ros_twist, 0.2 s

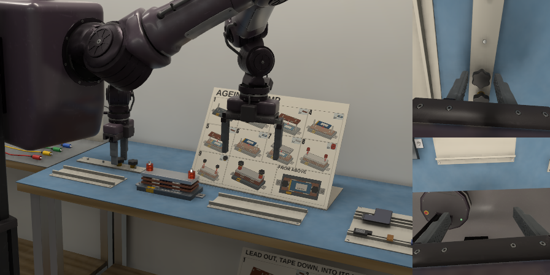R 410 -296 202, 0 0 -100, 31 -95 0, 110. L 522 267 30, 0 0 -100, 96 26 0, 44. Base. Camera -566 -924 549, 76 59 -27, 62 -78 4

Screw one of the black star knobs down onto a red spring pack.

right_twist: {linear: {x: 0.000, y: 0.000, z: 0.000}, angular: {x: 0.00, y: 0.00, z: 0.00}}
right_gripper: {position: 0.110}
left_twist: {linear: {x: 0.000, y: 0.000, z: 0.000}, angular: {x: 0.00, y: 0.00, z: 0.00}}
left_gripper: {position: 0.022}
cmd_vel: {linear: {x: 0.000, y: 0.000}, angular: {z: 0.00}}
